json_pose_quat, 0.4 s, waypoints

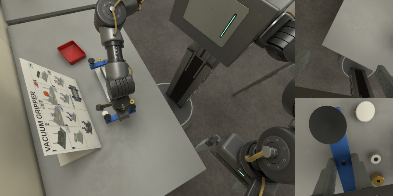R 553 -26 66, -1 0 -100, -27 -96 1, 25. L 533 343 434, 0 0 -100, 0 -100 0, 110. Base. Camera 714 206 840, -38 -25 -89, -73 67 12
{"right": {"position": [0.553, -0.026, 0.066], "rotation": [0.003, 0.991, -0.136, -0.004], "gripper": 0.025}, "left": {"position": [0.533, 0.343, 0.434], "rotation": [0.000, 1.000, 0.000, 0.000], "gripper": 0.110}, "base": [0.000, 0.000, 0.000]}

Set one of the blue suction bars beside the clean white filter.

{"right": {"position": [0.558, -0.017, 0.021], "rotation": [0.001, 0.991, -0.136, 0.000], "gripper": 0.015}, "left": {"position": [0.533, 0.342, 0.434]}, "base": [0.000, 0.000, 0.001]}
